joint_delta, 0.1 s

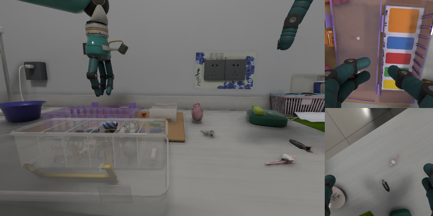R joints 137 52 -71 105 112 -98 -4, 438 -33 942, 0 0 -100, 0 100 0, 126, tips 0 -75 146, 12 74 147, -12 74 147. L joints 134 112 -99 106 -76 89 -129, 446 464 857, 1 0 -100, -86 -51 0, 25, tips 0 22 146, 12 -20 147, -12 -20 147. Torso joints 306. Base. Head 34 10. Camera 163 52 884, 81 56 -17, 56 -83 0

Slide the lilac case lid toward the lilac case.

L481502491511493472502501t500501500i500500500m500500500
